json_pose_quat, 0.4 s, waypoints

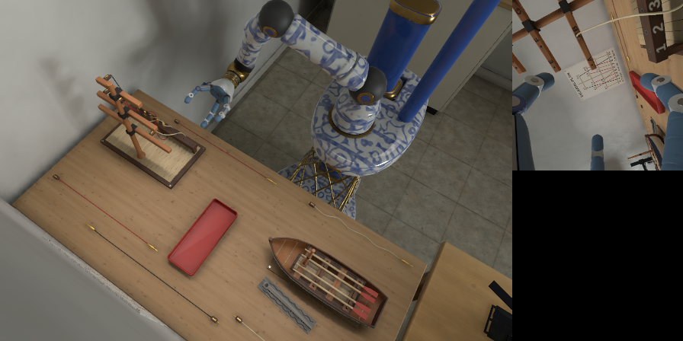R 347 -411 174, 100 4 -7, -7 80 -59, 117, tips 0 -67 147, 57 33 147, -57 33 147. Base. Camera 883 90 1152, -42 -22 -88, -55 83 6
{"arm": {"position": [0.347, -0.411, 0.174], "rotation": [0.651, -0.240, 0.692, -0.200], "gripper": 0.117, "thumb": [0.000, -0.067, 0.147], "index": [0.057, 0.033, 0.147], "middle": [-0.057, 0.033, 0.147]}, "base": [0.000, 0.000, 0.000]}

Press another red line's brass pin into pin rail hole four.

{"arm": {"position": [0.348, -0.377, 0.160], "rotation": [0.564, -0.392, 0.690, -0.229], "gripper": 0.089, "thumb": [0.000, -0.057, 0.147], "index": [0.043, 0.025, 0.147], "middle": [-0.041, 0.025, 0.147]}}
